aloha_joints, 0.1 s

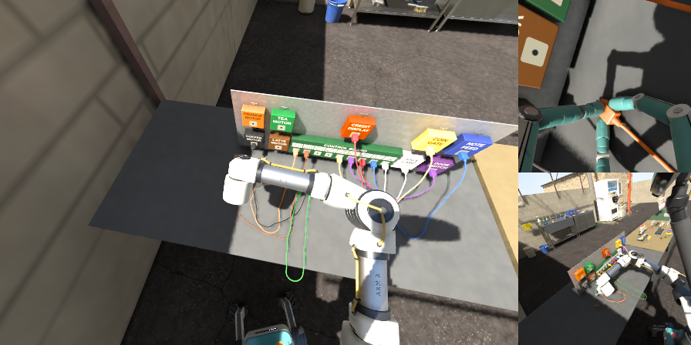R joints 134 22 -99 88 -117 97 99, 803 -111 16, 57 -42 -71, -57 42 -71, 10, tips 0 -7 198, 13 5 199, -13 5 200. Torso joints 74. Base. Camera 420 -15 735, 45 -8 -89, -18 -98 0
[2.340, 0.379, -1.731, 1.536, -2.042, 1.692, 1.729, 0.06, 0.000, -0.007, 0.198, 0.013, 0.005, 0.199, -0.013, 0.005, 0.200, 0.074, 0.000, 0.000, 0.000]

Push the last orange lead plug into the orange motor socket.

[2.372, 0.420, -1.716, 1.582, -2.021, 1.711, 1.711, 0.03, 0.000, 0.007, 0.193, -0.009, -0.005, 0.190, 0.009, -0.006, 0.191, 0.074, 0.000, 0.000, 0.000]
